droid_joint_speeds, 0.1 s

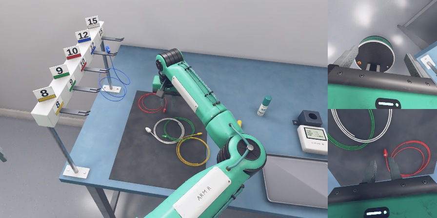R joints 79 80 -72 84 87 -97 -139, 531 -640 37, 1 -1 -100, 60 80 0, 29. L joints 101 16 -85 101 102 -96 86, 500 -25 120, 0 0 -100, 0 -100 0, 110. Torso joints 472. Camera 0 -321 733, 56 -32 -76, -47 -88 2

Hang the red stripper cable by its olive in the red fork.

[-0.02, 0.00, 0.00, 0.05, 0.01, 0.01, 0.09, 0.74, 0.00, 0.00, 0.00, 0.00, 0.00, 0.00, 0.00, 0.00, 0.000]
